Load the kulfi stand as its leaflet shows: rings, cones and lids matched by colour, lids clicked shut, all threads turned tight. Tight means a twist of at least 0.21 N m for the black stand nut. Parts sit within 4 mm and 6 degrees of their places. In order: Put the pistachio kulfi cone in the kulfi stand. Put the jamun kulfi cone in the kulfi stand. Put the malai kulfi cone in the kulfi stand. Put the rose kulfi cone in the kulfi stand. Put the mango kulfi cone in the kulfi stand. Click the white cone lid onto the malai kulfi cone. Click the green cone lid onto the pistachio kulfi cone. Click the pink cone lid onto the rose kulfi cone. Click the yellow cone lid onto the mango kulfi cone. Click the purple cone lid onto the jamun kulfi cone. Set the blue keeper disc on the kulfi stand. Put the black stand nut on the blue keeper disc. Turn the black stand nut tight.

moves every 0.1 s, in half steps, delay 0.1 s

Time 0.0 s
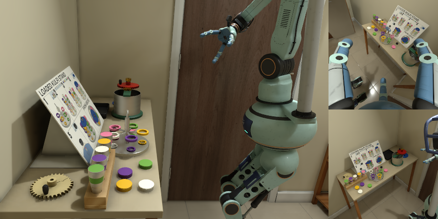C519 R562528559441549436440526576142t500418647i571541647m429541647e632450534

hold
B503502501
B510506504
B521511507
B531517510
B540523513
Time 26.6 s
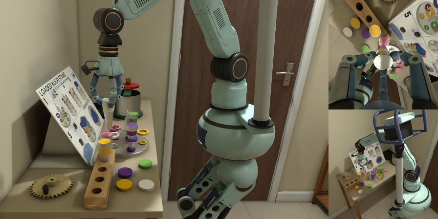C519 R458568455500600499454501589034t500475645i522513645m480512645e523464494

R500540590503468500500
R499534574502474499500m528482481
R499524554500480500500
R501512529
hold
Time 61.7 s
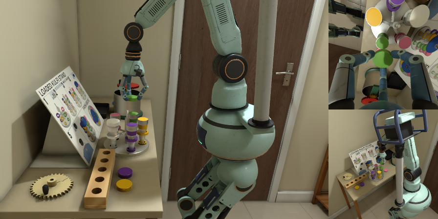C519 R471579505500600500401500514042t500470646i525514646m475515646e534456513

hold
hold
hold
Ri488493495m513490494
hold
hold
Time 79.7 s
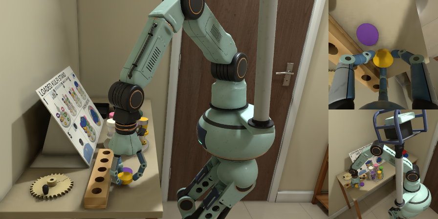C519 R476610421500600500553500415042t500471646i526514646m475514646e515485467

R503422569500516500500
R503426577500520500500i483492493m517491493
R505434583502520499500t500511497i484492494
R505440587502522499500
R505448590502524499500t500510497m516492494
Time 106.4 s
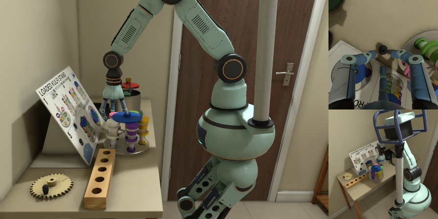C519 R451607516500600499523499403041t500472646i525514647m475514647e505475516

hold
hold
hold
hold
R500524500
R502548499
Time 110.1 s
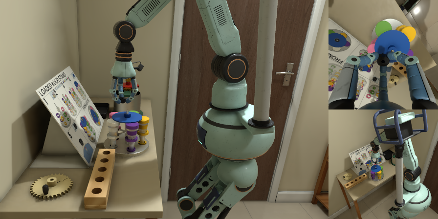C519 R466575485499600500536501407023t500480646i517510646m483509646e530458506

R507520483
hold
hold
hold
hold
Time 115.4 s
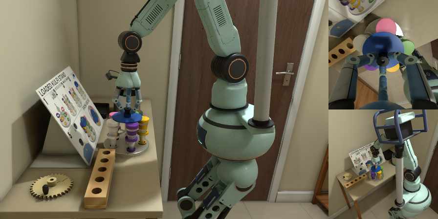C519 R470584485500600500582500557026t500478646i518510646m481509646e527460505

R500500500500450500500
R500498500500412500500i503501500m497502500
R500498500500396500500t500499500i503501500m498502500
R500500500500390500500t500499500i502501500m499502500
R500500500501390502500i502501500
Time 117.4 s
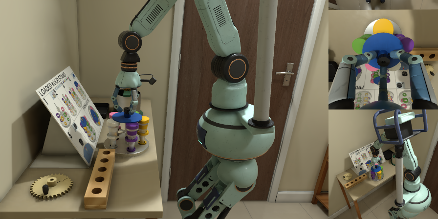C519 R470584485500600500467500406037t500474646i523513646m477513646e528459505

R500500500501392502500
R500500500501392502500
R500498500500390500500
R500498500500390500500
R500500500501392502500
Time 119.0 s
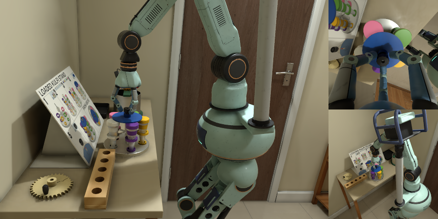C519 R470584485500600500600500510030t500477646i520511646m480512646e527459505

R500500500500510500500t500506498i492496497m508495497
R500500500500518500500t500502500i498499500m502498500
R500500500500552500500t500506497i492495496m510494495
R500500500500588500500t500513494i484491491m517489490
R500500500500604500500t500516493i480490489m520487488
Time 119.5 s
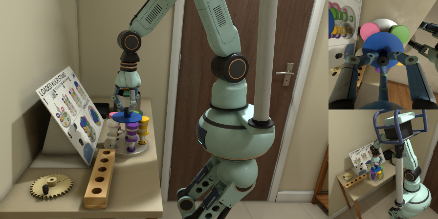C519 R470584485500600500598500479023t500480646i517509645m483511646e527459505

R498500501500608500500t500516492i480490488m520487487
R498500501500608500500t500516492i479490487m521486486
R500500500499608498500i479489487
R500498500499608498500t500515493i480490488m520486487
R498498501500608500500
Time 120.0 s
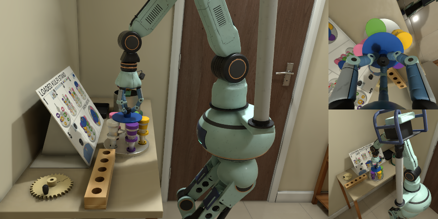C519 R470584484500600500534500406022t500481645i516509645m484511645e527459505

R498500501500608500500
R498498501500608500500t500514493i480490489m519486488
R498498501499608498500
R498500501499608498500
R500500503500608500500t500513494i481491489m517486489
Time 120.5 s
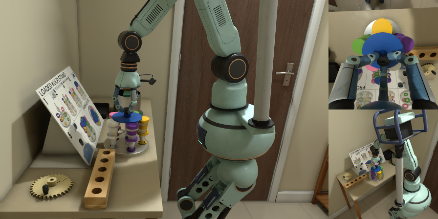C519 R470584484500600500446500416022t500481645i516509645m484511645e527459505

R500498503500608500500
R500498503499610498500
R500500503499608498500i481492490m516487490
R501500502500608500500
R501498502502610499500
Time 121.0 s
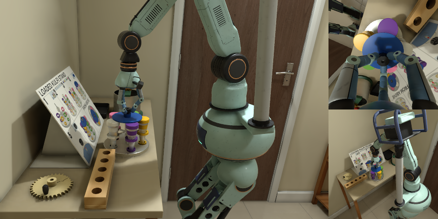C519 R470584484500600500401500512022t500481645i517508645m484510645e527459505

R501500502500608497500
R501500502499608498500
R501500502500610500500t500512494i482493491m515487491
R501500502500608500500
R501500502500606500500
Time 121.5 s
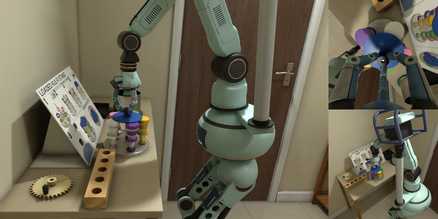C519 R470584484500600500460500591022t500481645i516509645m484510646e527460505

R501500502500608500500
R503498500500608500500i484493491m515489491
R503500500499608498500t500513494m516489491
R500500500500608497500
R500498500502602499500
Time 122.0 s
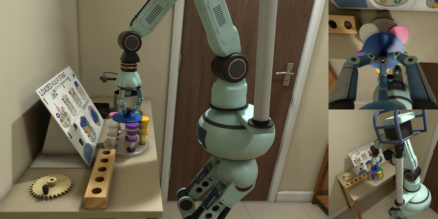C519 R470584485500600500556500583022t500480646i516508645m483509646e527460505

R502500499500564500500
hold
hold
Rt500511495i487495493m513490492
Rt500506497i492497497m508494496
R500498500500498500500t500502499i497499499m503498499
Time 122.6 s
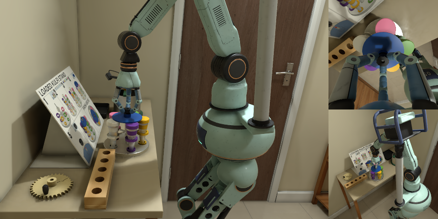C519 R470584485500600500583500555022t500480646i516509645m483509646e527460505

R500500500500494500500t500499500i501500500m499500500
R500500500500494500500t500497500i502501500m497501500
R500500500500486500500t500496500i503502500m497502500
R500500500500450500500
R500500500501412502500t500499500i502502500m498502500
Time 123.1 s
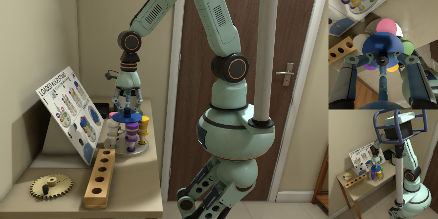C519 R470584485500600500576500565029t500476646i519510646m480511646e527460505

R500500500501394502500t500499500i503502500m498501500
R500500500500392500500i503502501m498501500
R500500500500392500500t500498501
R500500500500392500500m499501500
R500500500500392500500
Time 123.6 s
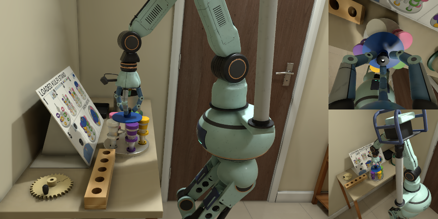C519 R470584485500600500488500599035t500474646i522513646m478513646e527460505

R500500500498392501500
R500500500498392501500
R500500500500392500500
R500500500500392500500
R500500500501390502500
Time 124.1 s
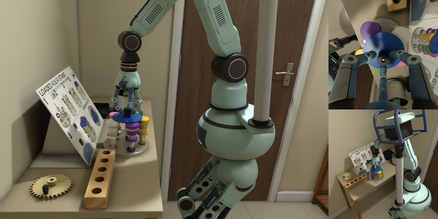C519 R470584485500600500409500540036t500473647i522513646m477513646e527460505

R500500500501392502500
R500500500500392500500
R500500500500390500500
R498500501500390500500
R500500500500390500500
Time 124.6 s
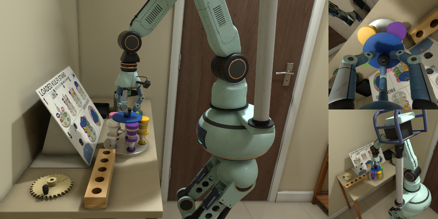C519 R470584485500600500418500442036t500473647i522513646m477513646e527459505

R500500500500390500500
R500500500501392502500
R500500500501392502500
R500500500500392500500
R500500500500390500500
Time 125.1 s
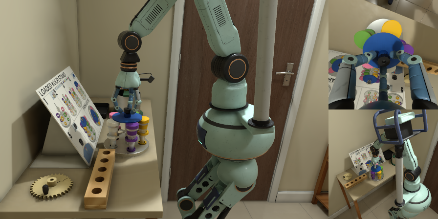C519 R470584485500600500507500400036t500473647i522513646m477513646e527460505

R500500500500390500500
R500500500500392500500
R500500500498392501500
R500500500498392501500
R500500500501392502500
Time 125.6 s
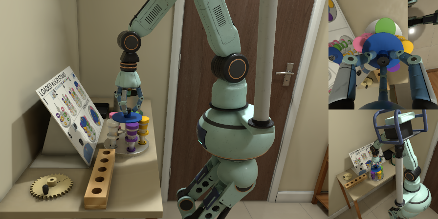C519 R470584485500600500589500455036t500473647i522513646m477513646e527460505

R500500500501398502500
R500500500500436500500
hold
hold
hold
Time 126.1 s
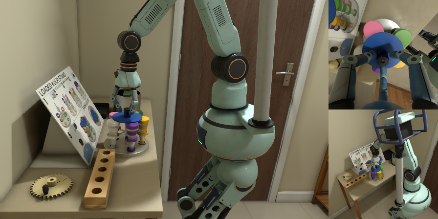C519 R470584485500600500599500513036t500473647i522513646m477513646e527460505

R500500500500504500500t500505500i496498500m504498500
R500500500500506500500
R500500500500506500500t500506500i496498500m504498500
R500500500500508500500t500501500i499499500m501500500
R500500500500510500500t500507497i492495496m508495496
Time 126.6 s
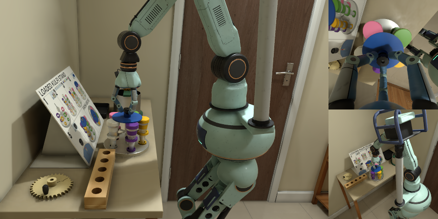C519 R470584485500600500600500508028t500479647i519511647m481511646e527460505

R500500500500518500500t500512495i485492493m514491493
R500500500500554500500t500508497i491495496m509494496
R500500500500590500500t500509497i490495496m510493496
R500500500500604500500t500510496i489494495m512492495
R500500500500608500500t500511495i487493493m513491493
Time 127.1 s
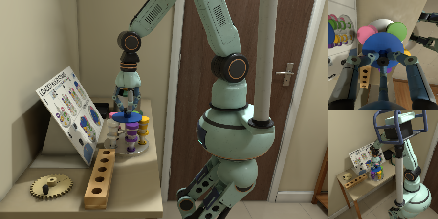C519 R470584485500600500595500469023t500481646i516509645m483511646e527460505

R500500500500608500500
R500500500499608498500
R500500500499610498500t500510496i487493494
R498500501500608500500t500509496i488494494m512491494
R498500501500608500500
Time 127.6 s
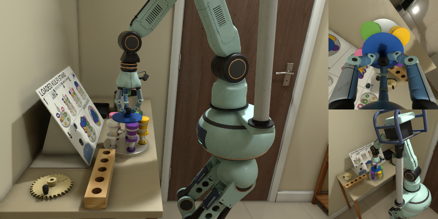C519 R470584485500600500513500401022t500481646i516509646m483511646e527459505

R498500501499608498500t500508496i488494494m510491494
R498500501499608498500i489494495m510491495
R498500501500608497500t500508497m509491495
R500500503502608499500i487494494m510491495
R500500503500608500500t500509496m510491494
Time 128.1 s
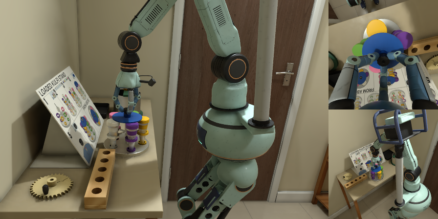C519 R470584484500600500423500437023t500481646i517509646m484511646e527460505

R500500503500608500500
R500500503500608500500t500508496i488496494m508492495
R500500503500608500500
R501500502499610498500i488496495m507492496
R501500502499608498500t500510496i486495494m509492495
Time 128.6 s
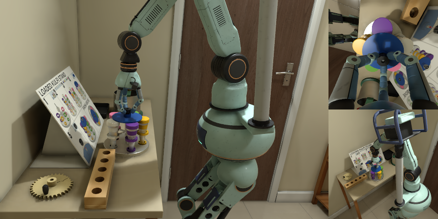C519 R470584484500600500403500524023t500480646i517509646m484510646e527460505

R502500503500608500500t500511495i485494492m511490493
R502500503500608500500m512490493
R501500502499608498500i485494493m511491494
R501500502500608497500
R501500502502610499500
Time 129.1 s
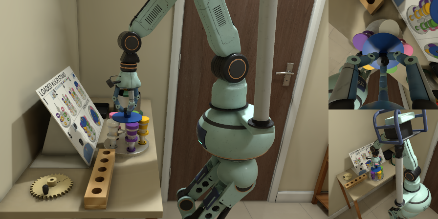C519 R470584484500600500469500595022t500480646i516509645m483510645e527460505

R501500502500608500500
R503500500500606500500
R503500500499608498500
R501500502499600498500
R500500500502564499500i487494493
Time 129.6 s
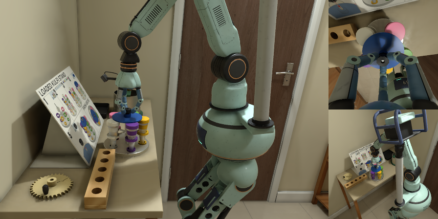C519 R470584485500600499572500569022t500480646i515509645m483510646e527460505

hold
Rt500509496i490495495m510494495
Rt500507497i492497496m508495496
Rt500505498i494497497m506496497
R500500500500498500500t500502499i498499499m502498499
R500500500500494500500t500499500i501500500m499500500
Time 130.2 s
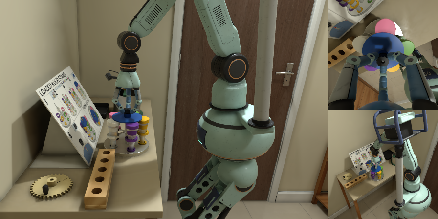C519 R470584485500600500584500555023t500480646i516509645m482510646e527460505

R500500500500494500500t500497500i502501500m498501500
R502500499498486501500t500496500i504502500m496502500
R500500500498450501500
R500500500500412500500i502501500m498501500
R500500500501394502500t500498500i502501500m499501500
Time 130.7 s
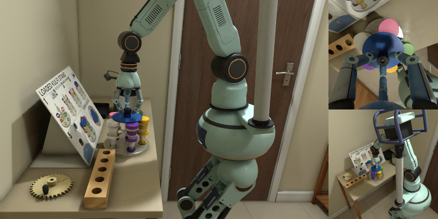C519 R470584485500600500571500570031t500476646i519511646m479512646e527460505

R500500500501390502500i502501500
R500500500500390500500i502502501
R500500500500392500500i502501501
R500500500500390500500
R500500500500390500500
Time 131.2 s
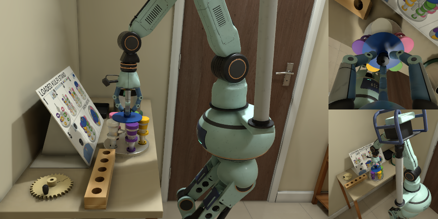C519 R470584485500600500468500595035t500474646i522513646m478512646e527460505

R500500500500390500500
R500500500498390501500
R500500500498390501500
R498500501500392500500
R500500500501390502500
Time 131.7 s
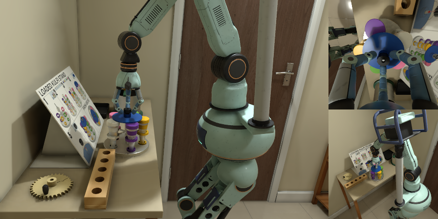C519 R470584485500600500402500520036t500474646i522513647m478512646e527460505

R500500500501390502500
R500500500500390500500
R500500500500390500500
R500500500500392500500
R500500500500390500500
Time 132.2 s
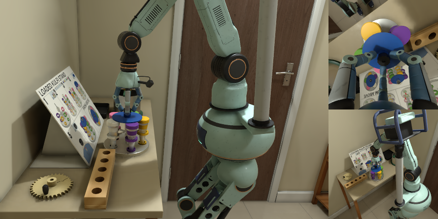C519 R470584485500600500433500426036t500474646i522513647m478513646e527460505

R500500500501390502500
R500500500501390502500
R500500500500392500500
R500500500500390500500
R500500500500392500500
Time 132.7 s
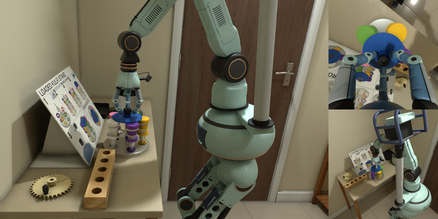C519 R470584485500600500520500402036t500474646i522513647m478513646e527460505

R500500500500390500500
R500500500500390503500
R500500500500398503500
R500500500500436500500
R500500500500476500500
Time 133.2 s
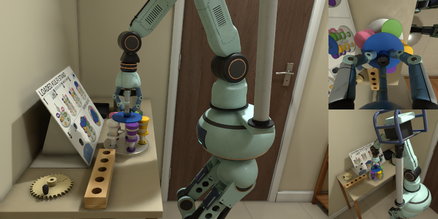C519 R470584485500600500596500470036t500474646i522513647m478513646e527460505

R500500500500496500500
hold
Rt500504500i496498500m503498500
hold
Rt500504500i496498500m503498500
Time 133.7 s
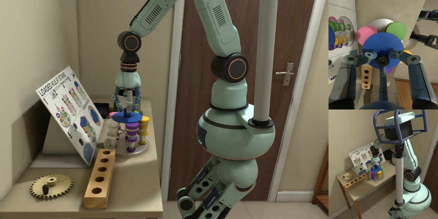C519 R470584485500600500597500475031t500477646i520511647m480511646e527460505

Rt500504500i496498500m504498500
Rt500504500
Rt500504499i494497498m506497498
Rt500511495i485491492m515492492
Rt500516491i479488486m521488487
R500500500500508500500t500513493i482490489m519490489
R500498500500542500500t500512494i483491490m517491490
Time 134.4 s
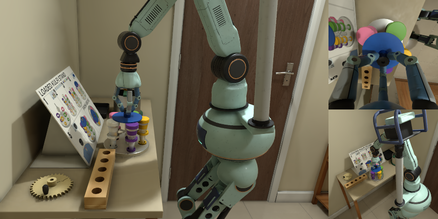C519 R470584485500600500597500475023t500481646i516509646m482510646e527460505

R500498500500580500500t500512494i483490490m518490490
R500498500500598500500t500514493i481490488m518488489
R500498500500600500500t500516492i477488486m521486487
R498498501499600498500t500519490i474487483m524484484
R498498501499602498500t500521488i472485480m526483481
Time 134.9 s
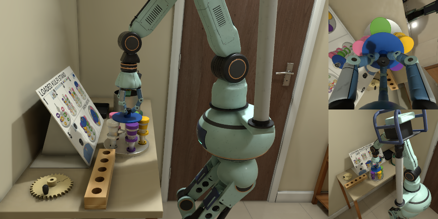C519 R470585485500600500551500414022t500481645i516509646m483510645e527460505

R498498501500602500500m526483482
R498498501500602500500t500520489i472486481m525483482
R498498501499600498500
R500498503499600498500
R500498503500600500500
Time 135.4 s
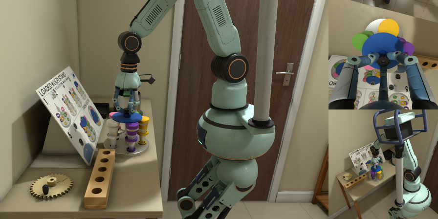C519 R470585485500600500467500406021t500482645i517508646m484510645e527460505

R498498501502602499500i471486480m525482482
R498498501500600500500
R500498503500600500500
R500498503499600498500
R500498503499602498500
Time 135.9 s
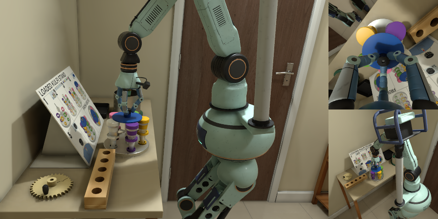C519 R470585484500600500404500472021t500482645i517508646m484510645e527460505

R500498503500600500500
R500498503500596500500i470488481m523482483
R500498503500582500500
R500498503500564500500
R500498503500556500500
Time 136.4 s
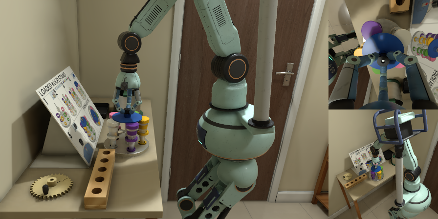C519 R470585484500600500421500562021t500481645i517508646m484510645e527460505

R500498503500556500500
R500498503500556500500
R500498503499556498500
R500498503499556498500i470491481m521481484
R500498503500556500500
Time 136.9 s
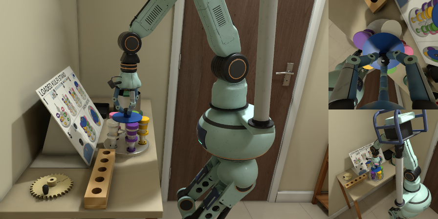C519 R470585484500600500463500593021t500481645i518506645m486511645e527460505

R500498503500556500500i469493481m519479484
R500498503502552499500
R500498503502532499500t501520489i468495481m518477484
R500498503500514500500
Rt501520489i469497482m517474483
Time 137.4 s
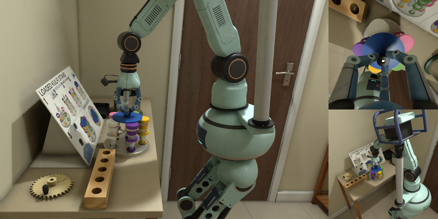C519 R470585484500600500501500600021t500481645i517504645m486513645e527460505

Rt501520489i470499484
R504498502500502500500
R504498502500514500500t501521488i470499483m518473482
R504498502500526500500
R506498501502532499500t501521489i470500484m518471482
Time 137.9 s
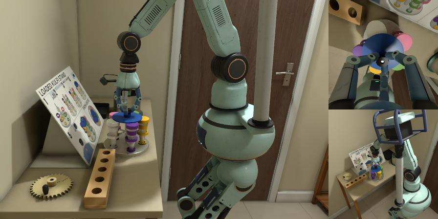C519 R469585485500600500512500599020t500481645i515504644m485513645e527460505

R506498501502530499500
R506498501500520500500t501521488i470501484m517469481
hold
Rt501521489i471503485m516468481
hold
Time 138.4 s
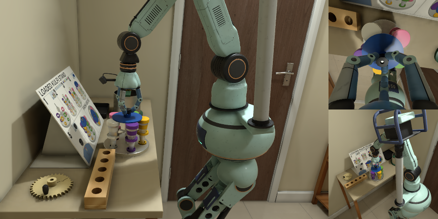C519 R469585485499600500526500597021t500481645i515504644m485513645e527460505

Rt501516492i477500489m515475486
Rt500506498i493500498m506493497
R504496499t500499500i501501500m499500500
R504496499t500497500i502502500m497501500
R503492500t500495499i503504499m494501500
R503474500t500482500i515513500m482506500
R501452502497500500500t500482501i520517500m483506501
